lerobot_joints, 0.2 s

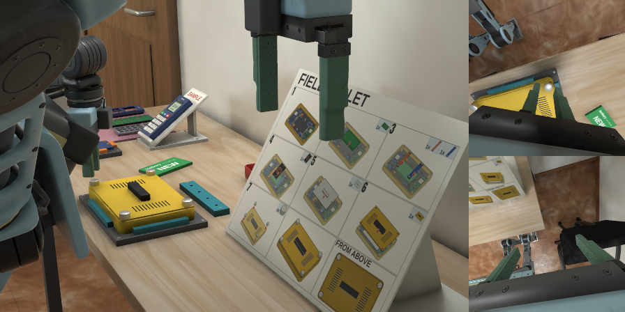R joints 45 132 18 102 138 -103 22, 365 -404 1102, -1 0 -100, 0 -100 0, 110. L joints 113 83 -64 140 99 -100 -153, 346 341 834, 0 1 -100, 50 86 0, 28. Torso joints 252. Base. Camera 21 -1011 1283, 40 87 -31, 90 -43 -3
{"right_j1.pos": 44.8, "right_j2.pos": 132.2, "right_j3.pos": 18.1, "right_j4.pos": 102.0, "right_j5.pos": 138.0, "right_j6.pos": -103.3, "right_j7.pos": 21.6, "right_grip.pos": 100, "left_j1.pos": 113.3, "left_j2.pos": 82.8, "left_j3.pos": -63.8, "left_j4.pos": 140.0, "left_j5.pos": 99.1, "left_j6.pos": -100.1, "left_j7.pos": -152.6, "left_grip.pos": 25, "t1.pos": 251.6, "forward.pos": 0.0, "left.pos": 0.0, "turn_left.pos": 0.0}

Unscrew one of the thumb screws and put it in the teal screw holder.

{"right_j1.pos": 44.8, "right_j2.pos": 132.2, "right_j3.pos": 18.1, "right_j4.pos": 102.0, "right_j5.pos": 138.0, "right_j6.pos": -103.3, "right_j7.pos": 21.6, "right_grip.pos": 100, "left_j1.pos": 113.2, "left_j2.pos": 82.8, "left_j3.pos": -64.0, "left_j4.pos": 140.0, "left_j5.pos": 98.9, "left_j6.pos": -100.0, "left_j7.pos": -152.5, "left_grip.pos": 25, "t1.pos": 251.6, "forward.pos": 0.0, "left.pos": 0.0, "turn_left.pos": 0.0}
